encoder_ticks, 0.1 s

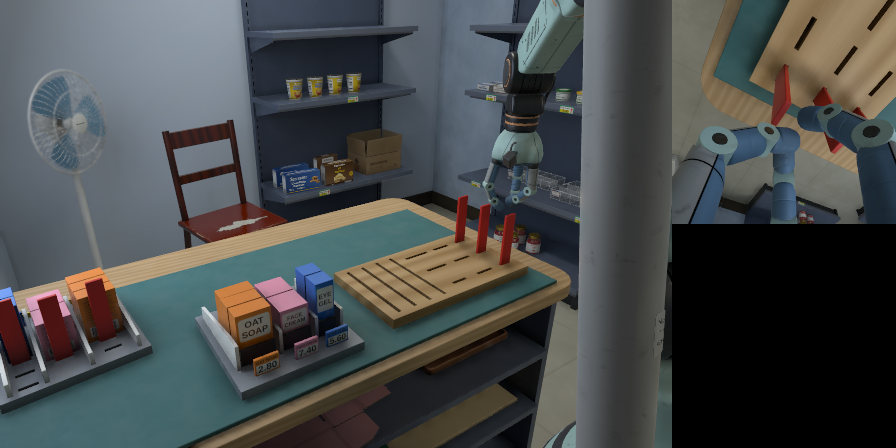R joints 37 12 104 7 56 -37, 356 -264 1020, 1 0 -100, 100 -5 1, 14, tips 0 4 136, 18 10 147, -18 10 147. Torso joints 247. Base. Camera -195 536 1378, 76 -52 -40, -57 -82 -3
2466,2181,3237,2125,2687,1625,14,0,4,136,18,10,147,-18,10,147,247,0,0,2048

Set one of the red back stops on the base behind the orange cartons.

2466,2181,3237,2125,2687,1625,18,0,-14,143,17,10,147,-17,10,147,247,0,0,2048
